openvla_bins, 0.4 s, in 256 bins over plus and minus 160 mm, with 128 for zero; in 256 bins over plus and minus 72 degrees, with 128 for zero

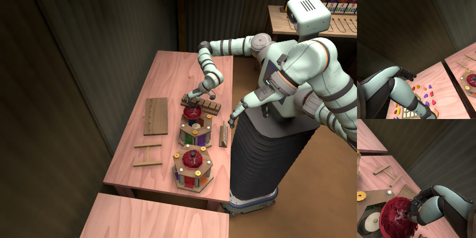R 80 -77 1218, 3 65 76, -99 -7 9, 15, tips 13 27 104, 21 54 105, 5 55 105. L 188 -2 599, 3 66 75, 97 -20 14, 81, tips 13 10 103, 18 -89 104, 3 -90 105. Base. Camera 1987, -3 -65 -76

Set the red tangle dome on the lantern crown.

140 161 128 128 127 126 0 128 128 128 127 127 127 128 128 128 128 129 127 128 128 128 255 128 128 128 128 128 128 128 128 128 128 128 128
